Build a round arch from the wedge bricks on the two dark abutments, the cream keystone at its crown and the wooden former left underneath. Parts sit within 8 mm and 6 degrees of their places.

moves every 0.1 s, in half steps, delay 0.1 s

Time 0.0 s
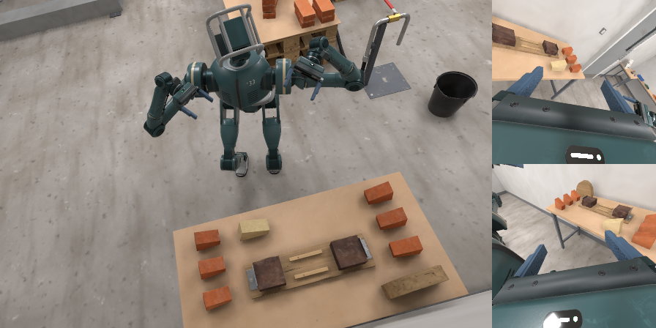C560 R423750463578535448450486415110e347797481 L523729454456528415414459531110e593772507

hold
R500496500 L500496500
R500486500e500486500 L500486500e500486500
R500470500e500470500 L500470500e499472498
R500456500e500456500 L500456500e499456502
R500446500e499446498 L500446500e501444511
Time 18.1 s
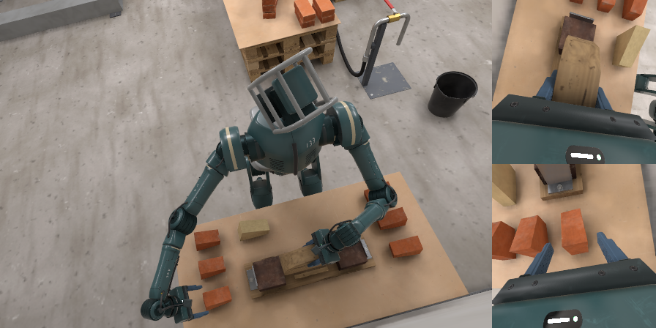C560 R423807280558579520532501405083e408763343 L518791313445583488479500598054e596782365

R529560515 L502538501
R530562513499500498500 L502540501
R524554509 L502534501
R519542507 L502522501
R513530506 L500514500
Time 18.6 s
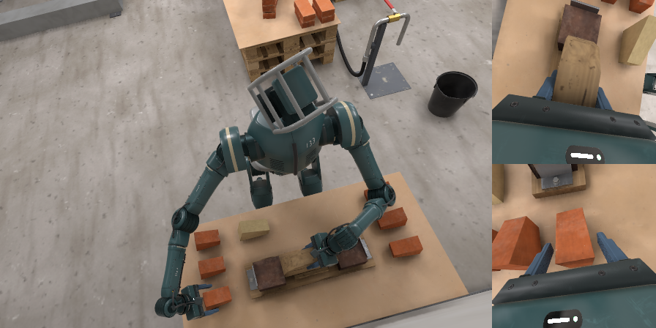C560 R430822283559578520533500405083e408771346 L518801313445583488479499598054e597786368

R507520504 L500510500
R504510501
L501500502
L499500502500500500500
R499498502500498500487
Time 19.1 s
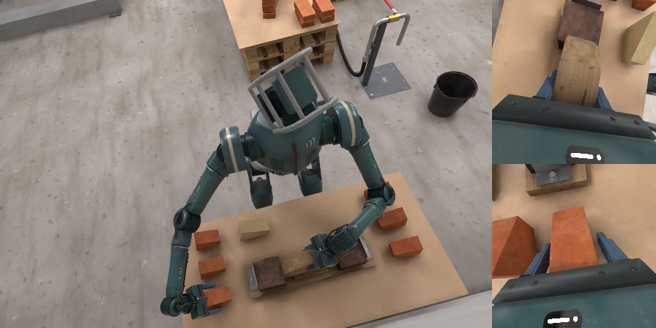C560 R431825283559578520532500405083e409772346 L518803313444582488479500598054e597787369

hold
R500500500500500500500
hold
hold
R500500500500500500460 L500502500501500498518
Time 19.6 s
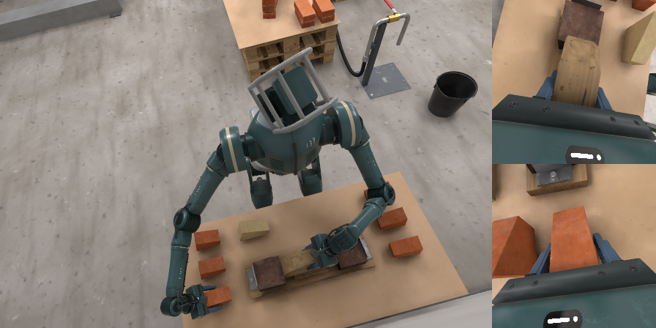C560 R431825283559578520533500406066e409772346 L518803313444582488479500598054e597787369

R500500500500500500460
R500500500500500500460
R498500499500500500460 L500502500
R498498499500500500490 L500498500500500500511
R500490500500500500490 L506486502
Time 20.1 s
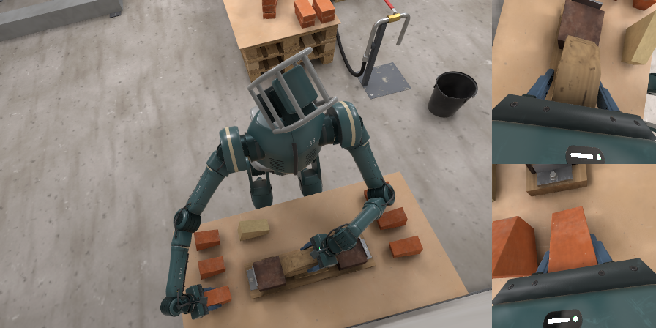C560 R431825283559578520533500406054e409772346 L518803313445583488479500598080e597787369

R502478501500500500490 L515472504
R511456505 L537454511
R521436508 L563442514500502500500
R535426514501504498500 L584446518e550482521
R548426520 L598460520499502502500
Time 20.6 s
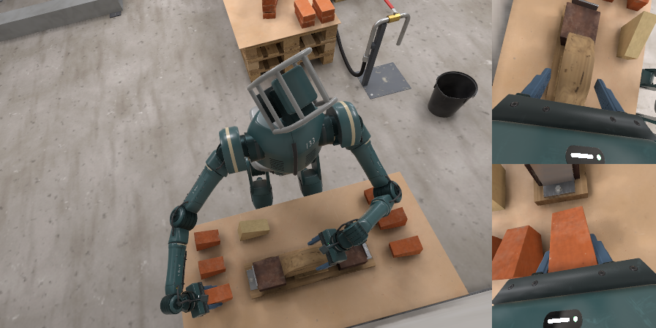C560 R435815285559578520532500405054e404771350 L530792315445582488479500598083e605783370

R561434526501504498500 L604476522499504502500
R569442528501504498500 L610486521501504502500
R573448529501504498500 L611494520501504502500
R576454532501504496500 L611500518
R578460533499504498500 L610506517499504502500
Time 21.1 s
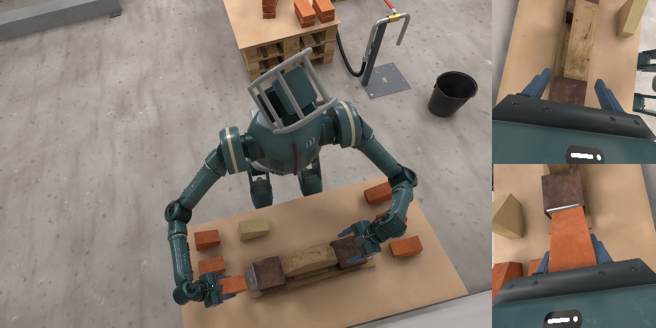C560 R454800293560578518528500404054e400770354 L561789320443581490482500598083e621779383

R580466533499504498500 L611510518499504502500e538492555
R580472533501504498500 L610514515499504502500
R580476533501504498500e514518496 L608516515499504502500
R580482533501504498500e518520495 L608518515
R580488533501504498500e519518493 L608520515499502502500
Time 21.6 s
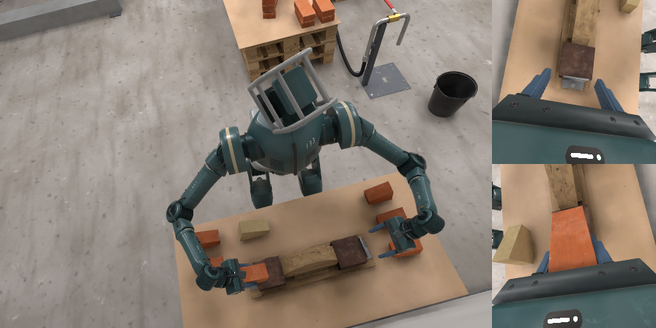C560 R473795300560578515524500403054e402774354 L587792323441580491485500599083e630776396

R568498530501504498500 L609522513499502502500
R554506524 L607526512499504502500
R533512514 L605528510
R517514507 L603530511500504500500e515472506
L597532509500502500500e511474499
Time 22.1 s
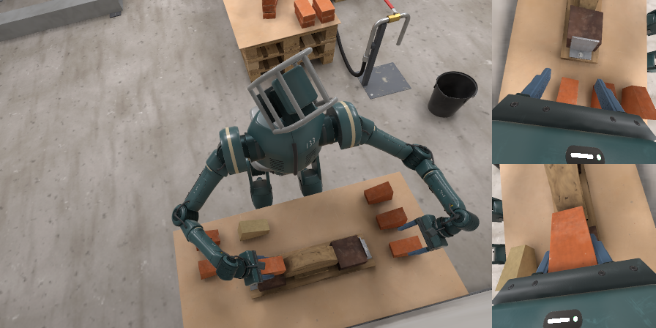C560 R486798305561578514523500403054e405777353 L618800326439579493488499599083e634771401

L585530508
L557528504500500500500
L535522502
L514514502
hold
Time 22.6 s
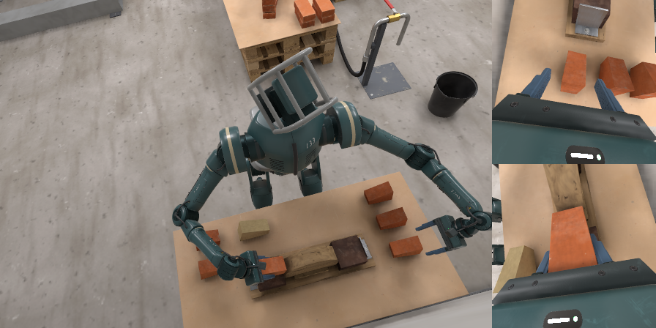C560 R486798305561578514523500403054e405777353 L629806327439579494489499599083e634769399

R499496502
hold
R500498500
R501508496 L499496502
R504518495 L499494502
R501528496498500499500 L495512503
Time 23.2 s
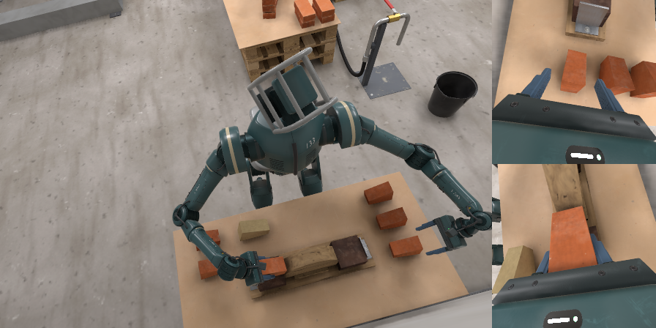C560 R486801304561578514523500403054e406778353 L629805327439579494489499599083e634769400

R501530498 L489538503
R498526499 L479568502
R498516499 L471582498
R498508499 L472578496
R498504499 L476564497501500498487
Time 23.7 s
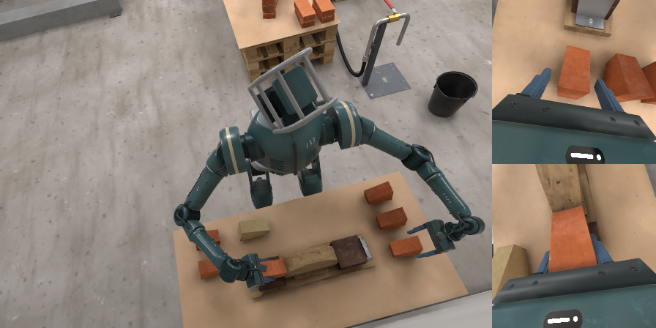C560 R486807304561578514522499403054e406780354 L624821327439579494489499599083e632775401

L482544497
L488530499
L494514498
hold
hold
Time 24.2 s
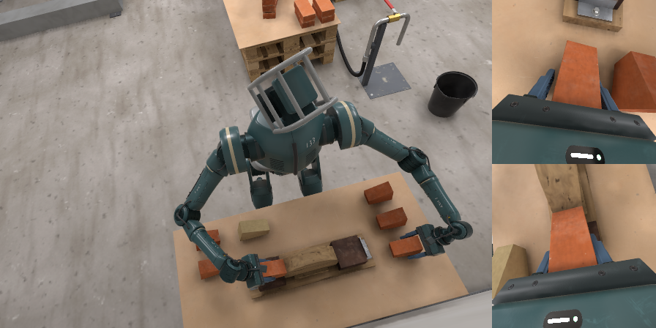C560 R486807304561578514522500403054e406780354 L621828327440579494489499599070e631778401

R500504500500500500518 L500498500498500499460
L500498500498500499460
L500500500500500500460
L500500500500500500460
R500498500500500500511 L500498500500500500490
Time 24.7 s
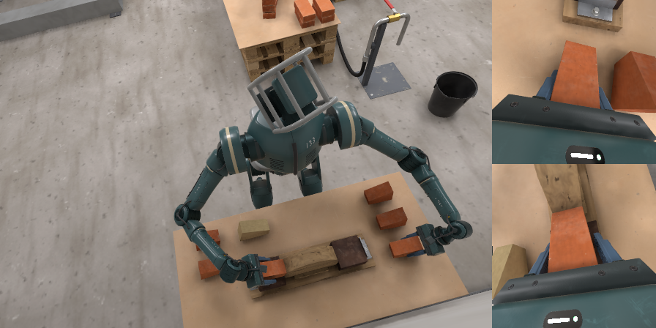C560 R486808304561578514522500403072e406780354 L621828327440580494489500599054e631778401

R494486500 L500488500500500500490
R486470498 L496474499500500500490
R467450492 L484448497
R446436491 L470428497499498502500
R422436490500498500500 L451420496
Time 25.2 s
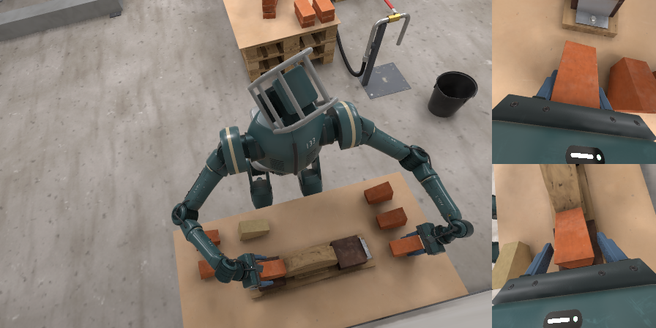C560 R479798303561578514522500403083e402775354 L618820326440580493488499599054e632775403

R407448492 L435426496499496502500
R395464495500496500500 L421434494499496502500
R390478499 L414444496500496500500
R389492503501496502500 L410454495500496500500
R386500507501496502500 L406462494499496502500
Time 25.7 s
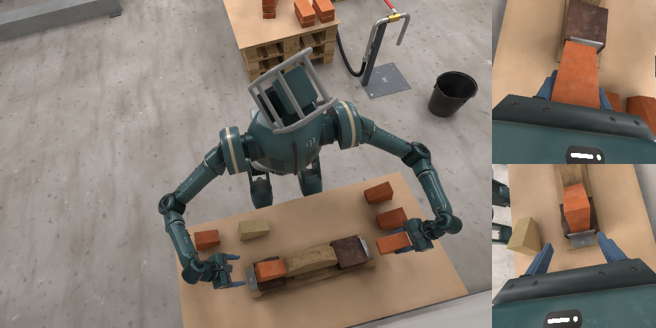C560 R453790302560578515525500403083e392766362 L597805325441580491484500599054e633774404

R388508512 L407468492499496502500e485518479
R390516514500496500500 L404472493499494502500
R391526516502496501500 L402478493
R397534518501496502500 L404488493499496502500
R411546518 L415500492
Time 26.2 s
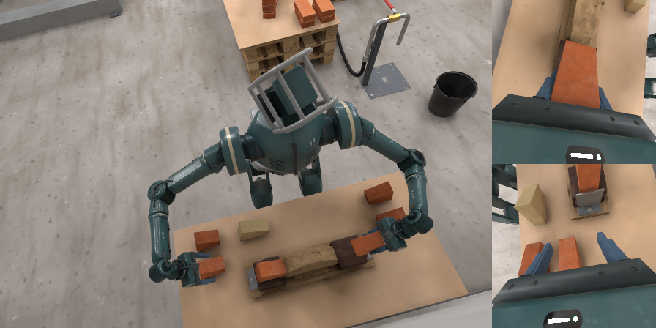C560 R422796307560578517528500404083e384758372 L570799323440579488480500598054e629779397

R430552517499498502500 L431506495500498500500
R457548511500498500500 L455512497
R480536505 L477514500
R495520503 L492510500
hold
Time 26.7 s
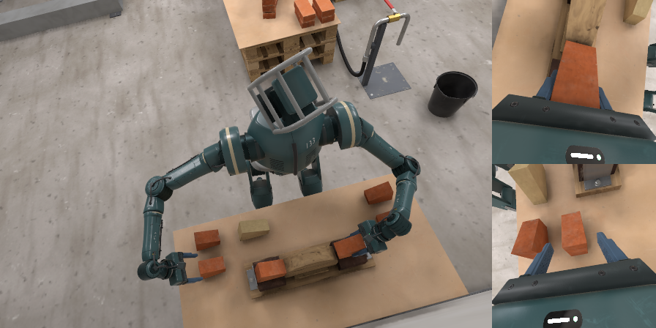C560 R415805309560578518529500404083e383758375 L561803323441580488479500598054e625782394

hold
hold
R506512502 L501508498499498502500
R511528505 L501520496499498504500
R522554510 L501526498499498504500
R529570515 L502520501
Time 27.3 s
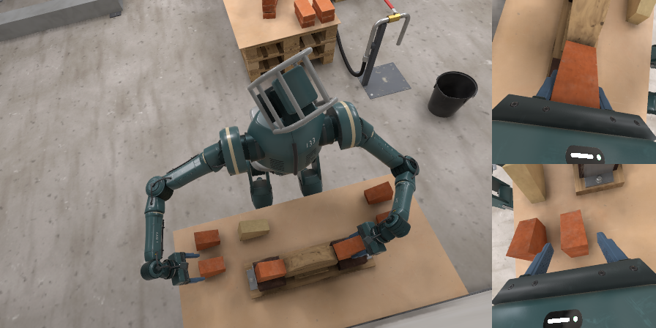C560 R417810310559578518529500404083e383759375 L561807322440578487478500598054e624784395

R531572515500498500500 L502514501
R526562512500500500487 L502508501
R519544506500500500500
R511530505
R506514502
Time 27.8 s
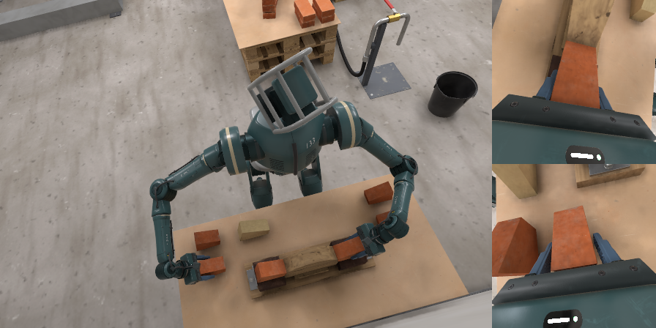C560 R423825312559578518529500404070e384765376 L561809322440579486478500598054e624785396

hold
hold
R500498500500500500460 L500502500500500500518
R500498500500500500460
R500500500500500500460
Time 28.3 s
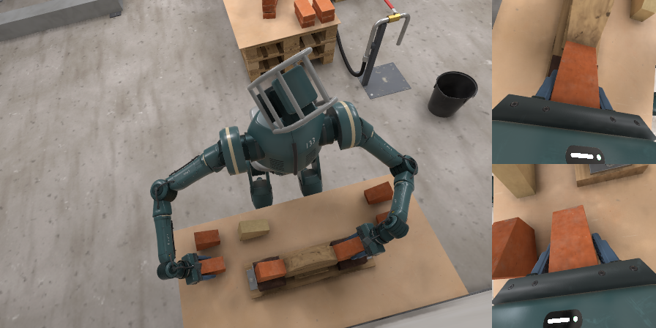C560 R423825312559578518529500404058e384765376 L561809322440579486478501598064e624785396

R500500500500500500460
R499500502500500500490
R499500502500500500490
R499498502500500500490 L502498501500500500511
R500486500 L505488504
R501468496501500502500 L509472505
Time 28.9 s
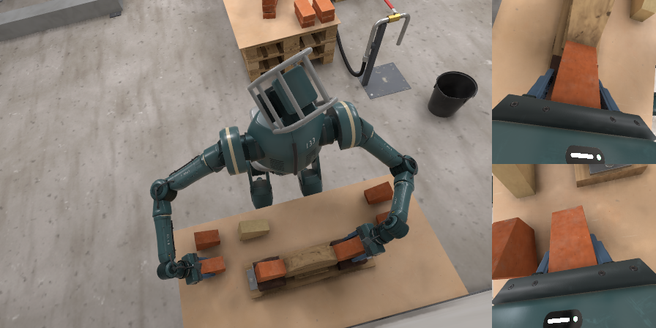C560 R423825312559578518529500404054e384765376 L562809322440579486478500598077e625784396

R508434488499500504500 L519448506
R514410481498502506500 L531428509
R523394478495502509500 L542414514
R532392476494502513500 L551412519500502500500
R545398475494502515500 L560418522
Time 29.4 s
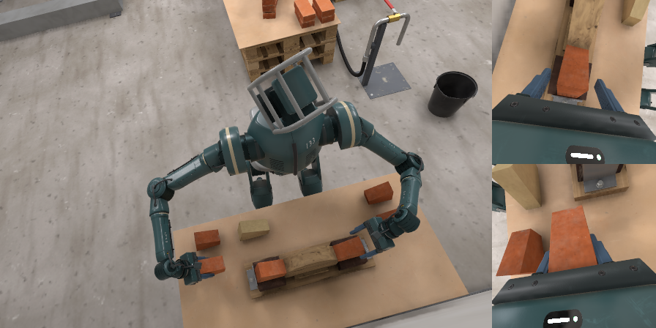C560 R427804308553583516528500404054e383759373 L570790325440579486478501598083e630776396

R557406477496504515500 L569426526500504500500e524466517
R568412480496504515500 L577442535
R575418484496502515500 L586458541
R584426491494502515500e541504437 L590480549502502501500
R590434493494502513500e539482438 L589500553500504500500
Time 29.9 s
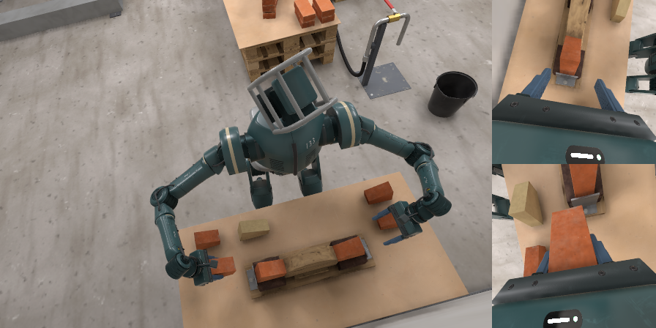C560 R443784303541591512526501404054e391761359 L589777332440579487480501598083e637767406

R595444496496502513500e539464436 L586520556500504500500
R598452499496504515500e541456439 L580534554
R603464505494504515500e549462439 L573548557502502501500
R604476507494502513500e554464443 L567554555500504500500
R595496511497500512500e556480450 L557558548
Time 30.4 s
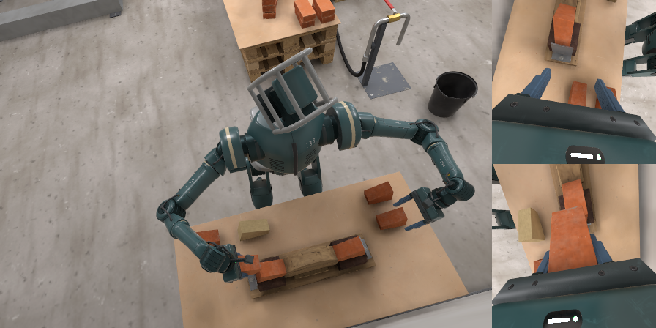C560 R468773303527596507523500403054e403752343 L610785346439579489482500598083e642756428

R585508510498500508500e553494459 L547558541501502498500e499484541
R574526511499502504500 L537562538
R566542511499500502500 L534568535502502501500
R549550512 L526562526
R529542508 L513548514
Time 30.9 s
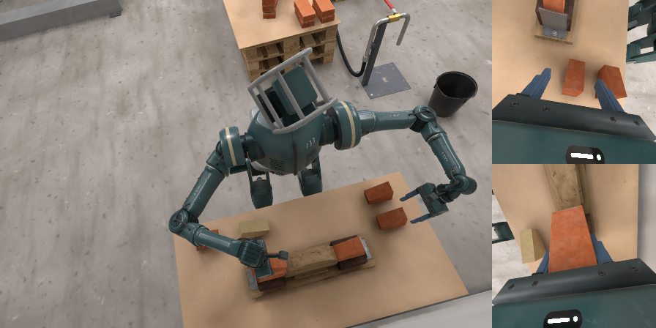C560 R489782305521598506523501403054e415754335 L622803357439578491484500599083e640759435

R512524503 L503528505
R504510501 L501514502
hold
hold
hold
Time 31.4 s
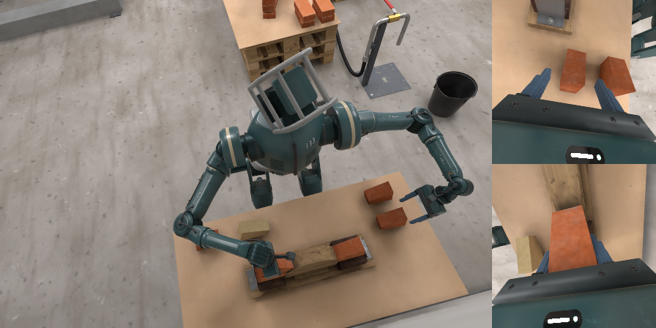C560 R491786305521598506523501403054e415756335 L623806358439579491484499599083e640760436

hold
R502504501498502499500 L494512500
R504514499 L490530499
R504518499 L480556498501502498500
R504514501501500498500 L474574497
R502510501 L471576498
R501504502 L476564497498498499487
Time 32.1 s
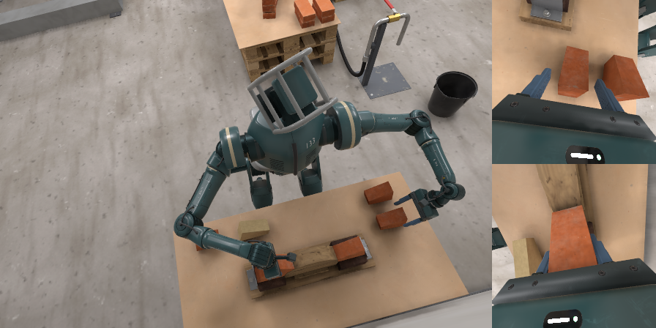C560 R492790305522598505522500402054e415758336 L618819357439579492486499599083e638767435

L482546497
L488532499
R500498500 L494514498
hold
hold
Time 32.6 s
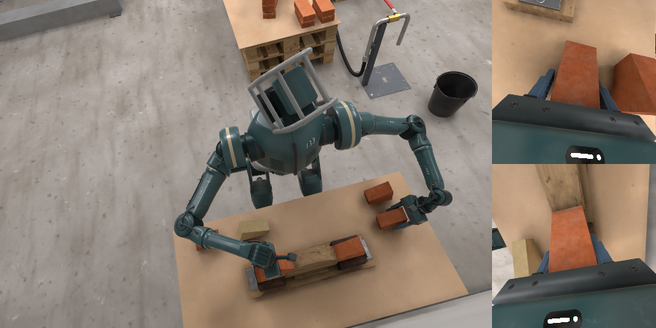C560 R492790305521598505522500402054e416758336 L614828357440579491485500599070e636771435

R500502500500500500518 L500498500500500500460
L500498500500500500460
L500500500500500500460
L500500500500500500460
L501500498500500500490
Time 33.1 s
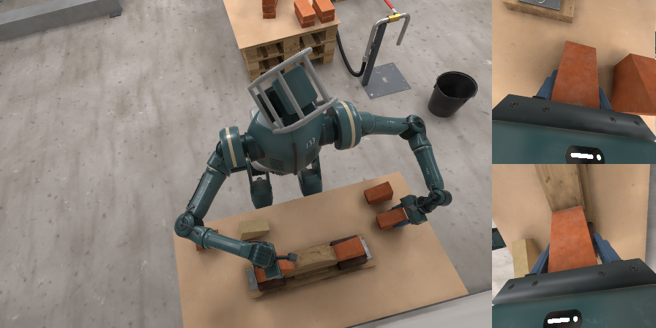C560 R492791305521598505522500402072e416758336 L614828357440579491485500599054e636771435

L500500500500500500490
R500498500501500498511 L500498500500500500490
R498486499 L501488498
R494470498 L501472498
R484444497 L498442491499500498500
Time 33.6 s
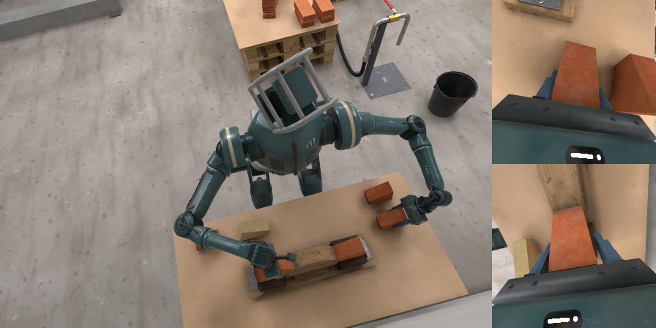C560 R492788305522597505522500402072e415757336 L614826357440579491485499599054e637770435

R468426497 L496422484500500494500
R444424498501500496500 L493404475501500490500
R425436501503500490500 L486402471503498488500
R409462511504500487500 L475404466504498487500
R403486520504500485500 L467410463502498486500
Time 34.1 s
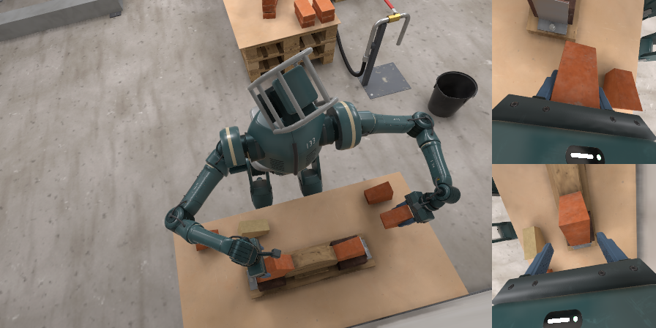C560 R477771306528596506522500402083e404751342 L611804350448585492484499599054e641761429

R399504525505500483500 L460416459502498486500
R400516529505498483500 L451420459502496486500
R403526534505498483500 L444426457502496486500
R406532537505498483500 L437432457502498486500e491496410
R408536538507498483500 L429440457502498486500e493472410
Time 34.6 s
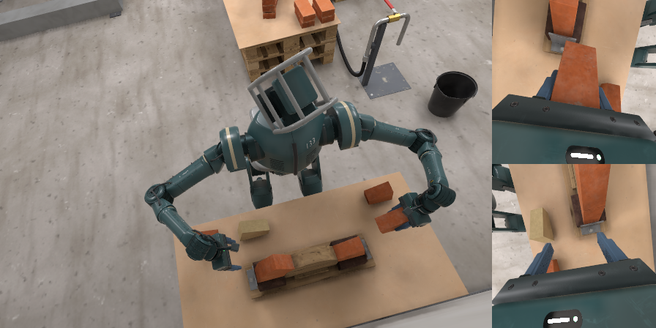C560 R449777315544589510523500403083e384748367 L596784338462592494482499598054e638765409

R409538540507498483500 L427446458502498486500e490460412
R411540543505500483500 L420452458502498486500e482458410
R413542543505500483500 L416460459500498485500e477452412
R414544546505498483500 L411474462500498485500e467456411
R416548546505498483500 L411488462502496486500e462460416
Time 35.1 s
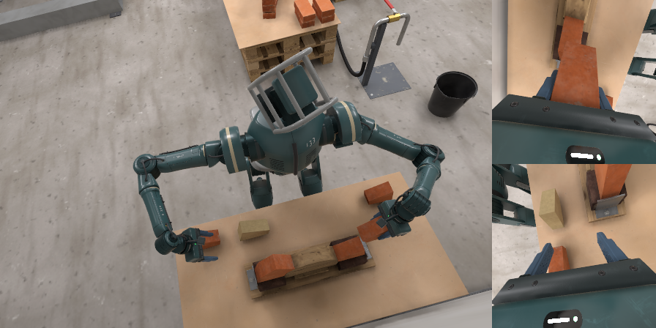C560 R429787325557581514524500403083e377734390 L577776329474596495480500598054e633754386

R418548547505498483500 L411508464503498488500e456478423
R420550548505498483500 L416526467500498492500e454498435
R428550546504498487500 L432544476e463514456
R439546539503500490500 L453550484
R458536530 L473542492
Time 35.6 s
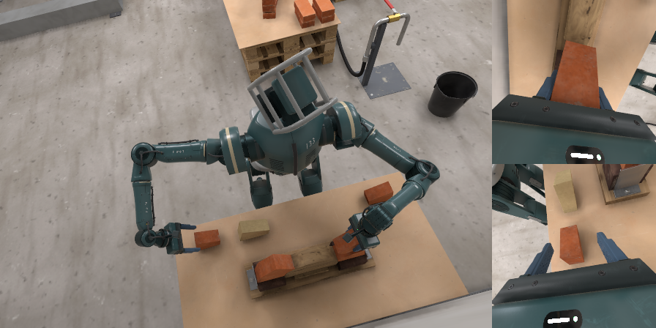C560 R409799337567572517525500403083e377729396 L557784322481598496478500598054e622754371

R476524518502500499500 L487528496
R490514507 L496512499
R496506501500498500500
hold
hold
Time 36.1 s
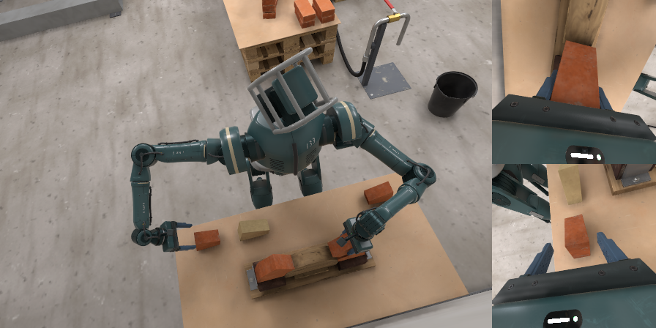C560 R406803339568571518525500403083e377729396 L555789322480598495478500598054e622756371

R508512500 L499502496501500502500
R516530503 L498510491
R527558506 L496514493501500502500
R537576511 L497512497
R538578511 L498508499
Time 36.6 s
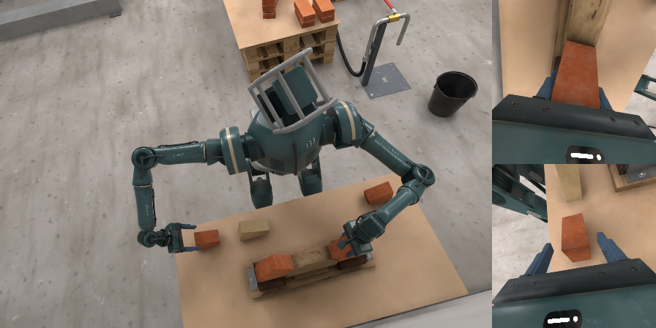C560 R411814340568571518526500403083e377732393 L555792320479598496478499598054e621758371

R533566509500500500487 L498504501
R523548507
R515530506
R505514504
hold
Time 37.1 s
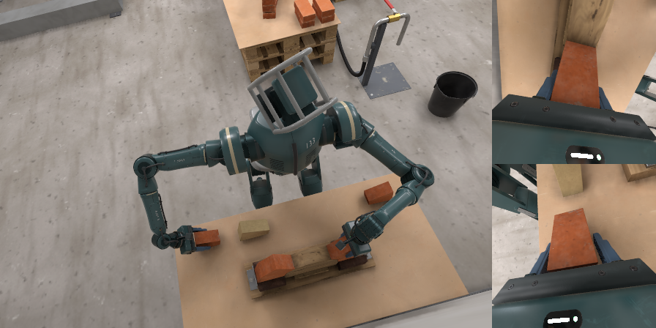C560 R417825341568571518526500403070e377737389 L554793321479598496479499598054e621758371

hold
R500500500500500500460 L500500500499500502518
R500500500500500500460
R500500500500500500460
R500500500500500500460
